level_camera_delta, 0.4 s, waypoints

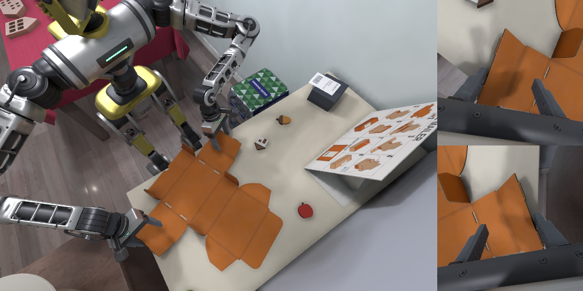R -271 727 17, 37 92 -12, -69 19 -70, 76. L -27 728 360, 23 92 -31, -43 -19 -88, 76. Base. Camera 800, -5 91 42, 100 5 0

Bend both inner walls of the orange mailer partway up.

R532448548523475521474 L466448454512524529474
